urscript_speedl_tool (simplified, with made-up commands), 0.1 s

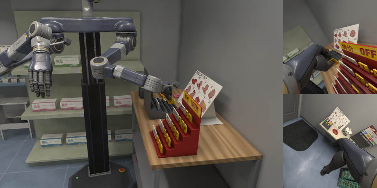R -365 286 817, 0 100 0, 25 0 -97, 96, tips 15 -12 123, 21 106 124, 4 106 125, -13 107 122, -28 104 102. L 153 436 1115, 31 88 37, -22 44 -87, 1, tips 16 -40 123, 23 -57 125, 6 -56 125, -10 -43 56, -22 -42 51. Base. Camera 700, 0 35 94, 100 -1 0

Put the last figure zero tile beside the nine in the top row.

right: speedl(in_tool([0.000, 0.000, 0.000, 0.00, 0.00, 0.00]), a=5)
right: rq_move(0)
right: set_thumb([0.000, 0.000, 0.000])
right: set_index([0.000, 0.000, 0.000])
right: set_middle([0.000, 0.000, 0.000])
right: set_ring([0.000, 0.000, 0.000])
right: set_little([0.000, 0.000, 0.000])
left: speedl(in_tool([0.100, 0.181, -0.089, -0.04, 0.39, 0.97]), a=5)
left: rq_move(255)
left: set_thumb([0.000, 0.000, 0.000])
left: set_index([0.000, 0.000, 0.000])
left: set_middle([0.000, 0.000, 0.000])
left: set_ring([0.000, 0.000, 0.000])
left: set_little([0.000, 0.000, 0.000])
set_base([0.000, 0.000, 0.00])
